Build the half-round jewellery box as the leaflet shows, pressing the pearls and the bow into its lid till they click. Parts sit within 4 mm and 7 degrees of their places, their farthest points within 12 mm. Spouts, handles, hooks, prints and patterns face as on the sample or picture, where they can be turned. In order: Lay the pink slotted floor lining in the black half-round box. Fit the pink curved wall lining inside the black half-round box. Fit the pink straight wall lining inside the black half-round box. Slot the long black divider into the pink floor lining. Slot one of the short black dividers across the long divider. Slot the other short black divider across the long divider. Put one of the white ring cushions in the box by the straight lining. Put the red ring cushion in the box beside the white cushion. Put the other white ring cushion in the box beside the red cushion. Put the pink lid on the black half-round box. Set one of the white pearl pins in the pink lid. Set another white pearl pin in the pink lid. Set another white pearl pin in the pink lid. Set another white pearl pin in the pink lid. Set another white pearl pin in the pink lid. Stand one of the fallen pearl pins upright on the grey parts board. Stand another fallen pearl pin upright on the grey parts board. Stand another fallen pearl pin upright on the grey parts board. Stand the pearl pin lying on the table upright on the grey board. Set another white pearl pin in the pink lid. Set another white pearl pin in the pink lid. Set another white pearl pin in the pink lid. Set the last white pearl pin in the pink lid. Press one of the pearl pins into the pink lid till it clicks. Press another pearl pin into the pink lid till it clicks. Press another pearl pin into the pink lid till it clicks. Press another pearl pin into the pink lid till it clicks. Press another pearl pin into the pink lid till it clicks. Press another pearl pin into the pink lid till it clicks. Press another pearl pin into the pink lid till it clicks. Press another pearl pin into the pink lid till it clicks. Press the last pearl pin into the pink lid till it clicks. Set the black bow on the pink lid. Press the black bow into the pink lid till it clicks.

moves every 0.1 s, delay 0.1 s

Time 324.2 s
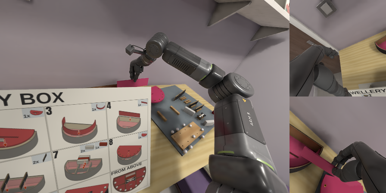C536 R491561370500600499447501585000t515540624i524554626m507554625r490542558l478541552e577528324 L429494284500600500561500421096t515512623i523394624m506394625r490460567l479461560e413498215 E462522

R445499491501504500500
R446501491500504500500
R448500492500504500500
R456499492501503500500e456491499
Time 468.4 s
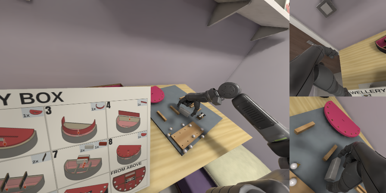C536 R576585352500600500426500567048t515504624i515590626m506544574r490540566l479539559e631557272 L429494285500600500561500421096t515512623i523394624m506394625r490460566l479461560e413498215 E462522

Rt500505500i500497500
hold
Rt500504500i500497500
Rt500504500i500497500
Rt500504500i500497500
Rt500502500i500498500
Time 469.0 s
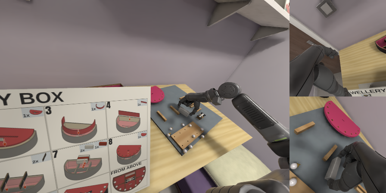C536 R576585352500600500426500567039t515511624i515586626m506544574r490540566l479539559e631557272 L429494285500600500561500421096t515512623i523394624m506394625r490460566l479461560e413498215 E462522

Rt501505500i501495500m500500498r500500497l500500498
Rm500500497l501500497
Rt500506500i500494500m500500497r500500497
Ri500494500m500500497r500500497l501501498
Rm500500497r500500497l500500498
Rt500506500m500500497l500500498
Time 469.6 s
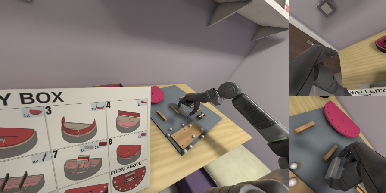C536 R576585352500600500426500567037t515512625i515584626m506544570r490540562l479539556e631557272 L429494285500600500561500421096t515512623i523394624m506394625r490460566l479461560e413498215 E462522

Ri500494500m500500497r500501498l500500498
R500497499
R500493499
R500488499t501506499m500500499r500501498l500501499
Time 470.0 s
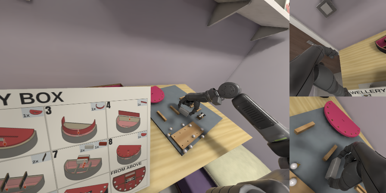C536 R576585352500600500426500567036t515513625i515583626m506544567r490541560l479540554e631557272 L429494285500600500561500421096t515512623i523394624m506394625r490460566l479461560e413498215 E462522

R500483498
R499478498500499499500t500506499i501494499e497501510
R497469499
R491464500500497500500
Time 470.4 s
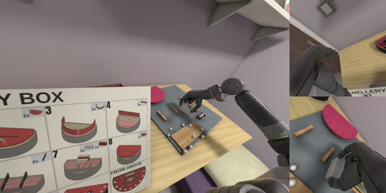C536 R576579352500600500426500567034t515514624i515583626m506544566r490542558l478541553e631557274 L429494285500600500561500421096t515512623i523394624m506394625r490460566l479461560e413498215 E462522

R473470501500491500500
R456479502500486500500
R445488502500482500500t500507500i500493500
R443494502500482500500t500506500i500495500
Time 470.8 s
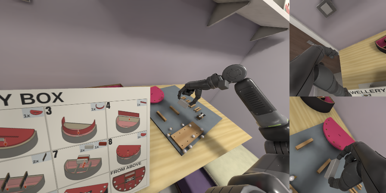C536 R566568353500600500419500558029t515517624i515579625m506544566r490542558l478541553e626555285 L429494285500600500561500421096t515512623i523394624m506394625r490460566l479461560e412499215 E462522

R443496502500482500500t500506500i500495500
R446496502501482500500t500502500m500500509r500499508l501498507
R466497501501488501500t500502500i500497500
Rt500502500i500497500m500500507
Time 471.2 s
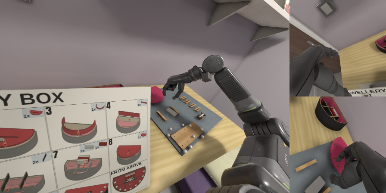C536 R544566354501600500407501535020t515524624i516573625m506544568r490541560l478540554e617551300 L429494285500600500561500421096t515512623i523394624m506394625r490460566l479461560e413498215 E462522

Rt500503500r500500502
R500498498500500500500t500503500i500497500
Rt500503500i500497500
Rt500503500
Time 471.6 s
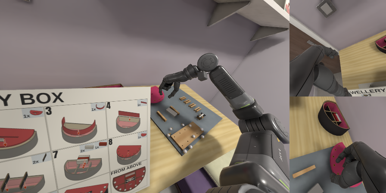C536 R540566354500600500405500531016t515526624i516570625m506544574r490540566l479539560e615551302 L429494284500600500561500421096t515512623i523394624m506394625r490460566l479461560e413498215 E462522

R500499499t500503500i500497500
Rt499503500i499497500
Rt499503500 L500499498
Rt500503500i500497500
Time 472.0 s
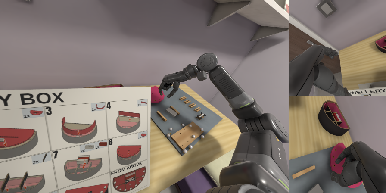C536 R540566354500600500405500531011t515529624i516567625m506544574r490540566l479539560e615551302 L429494285500600500561500421096t515512623i523394624m506394625r490460566l479461560e413498215 E462522

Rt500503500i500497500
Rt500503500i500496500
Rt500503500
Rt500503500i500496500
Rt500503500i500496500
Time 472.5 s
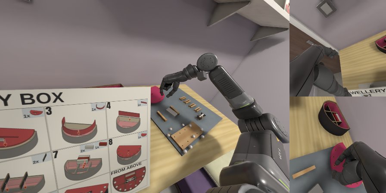C536 R540566354500600500405500531004t515534624i515562625m506544574r490540566l479539560e615551302 L429494285500600500561500421096t515512623i523394624m506394625r490460566l479461560e413498215 E462522

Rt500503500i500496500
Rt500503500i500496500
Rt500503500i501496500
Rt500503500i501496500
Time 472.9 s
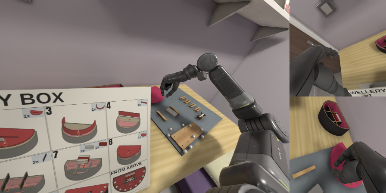C536 R540566354500600500405500531000t515537624i516558625m506544574r490540566l479539560e615551302 L429494285500600500561500421096t515512623i523394624m506394625r490460566l479461560e413498215 E462522

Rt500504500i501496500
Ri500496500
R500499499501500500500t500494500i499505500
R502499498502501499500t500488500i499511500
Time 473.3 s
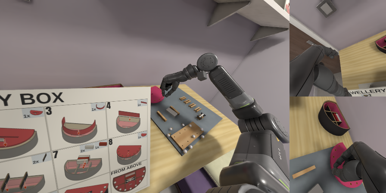C536 R540566354500600500405500531000t515541624i517554626m506544574r490540566l479539560e615551302 L429494285500600500561500421096t515512623i523394624m506394625r490460566l479461560e413498215 E462522

R504500497504503499500t500483500i499517500
R506500495506505498500t500482500i499518500
R509502494509507497500t500481500i499518500
R511503493511510495500t500482500i500518500
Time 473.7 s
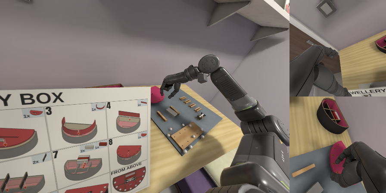C536 R542566353502600506407500536021t515522624i515572626m506544575r490540566l479539560e618552298 L429494284500600500561500421096t515512623i523394624m506394625r490460566l479461560e413498215 E462522

R513504493513511494500t500483500i500516500
R513504492513512493500
R514504492514512492500
R514505492513512491500
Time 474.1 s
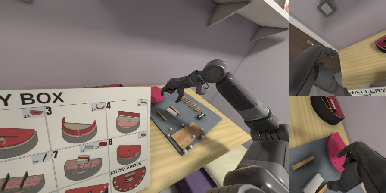C536 R547568352512597521413500549048t515504625i515590626m506544575r490540566l479539560e622552293 L429494285500600500561500421096t515512623i523394624m506394625r490460566l479461560e413498215 E462522

R514506493513512491500
R513507493512512491500
R512510494511511491500
R508519495507508493500
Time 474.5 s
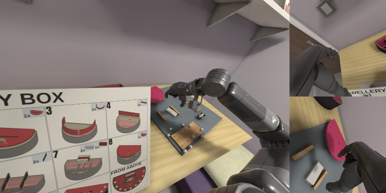C536 R554571350528590535422500563050t515502624i515591626m506544575r490540566l479539560e626552287 L429494285500600500561500421096t515512623i523394624m506394625r490460566l479461560e413498215 E462522

R504525497504504496500e504501492
R502523498e503502493
R501515498
R500506498
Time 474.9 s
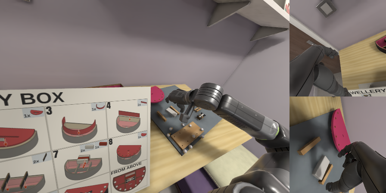C536 R556580349536585539427500569050t515502624i515591626m506544575r490540566l479539560e627553284 L429494285500600500561500421096t515512623i523394624m506394625r490460566l479461560e413498215 E462522

hold
hold
hold
hold
R500502499
